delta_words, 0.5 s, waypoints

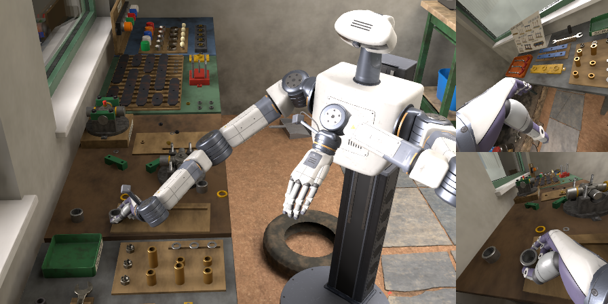R -360 1056 1313, -76 64 9, 12 0 99, 21, tips 15 22 124, 16 72 126, 7 44 69, -10 40 61, -21 40 55. L 192 783 1040, 0 100 0, 66 0 75, 96, tips 15 12 123, 21 -106 124, 4 -106 125, -13 -107 122, -28 -104 102. Base. Camera 1085, 0 52 85, 100 -1 0

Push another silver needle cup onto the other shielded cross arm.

R up 8 close 15t503531490i504469489m500500494r500501496l500500497 L right 0 B500500500
